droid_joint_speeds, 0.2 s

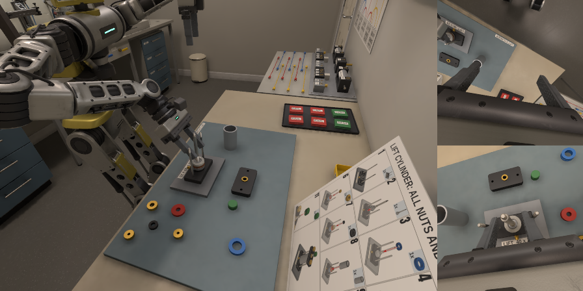R joints 85 74 -109 130 -147 67 88, 432 -316 113, 59 -17 -79, -27 -96 0, 44. L joints 113 8 -83 82 -69 102 -102, 403 -26 359, 0 0 -100, 0 100 0, 110. Torso joints 429. Base. Camera 553 -843 526, -8 80 -60, 100 7 -5

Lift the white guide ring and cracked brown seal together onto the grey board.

[-0.32, -0.13, -0.08, -0.19, -0.37, -0.17, 0.24, 0.60, 0.00, 0.00, 0.00, 0.00, 0.00, 0.00, 0.00, 0.00, 0.001, 0.000, 0.000, 0.00]
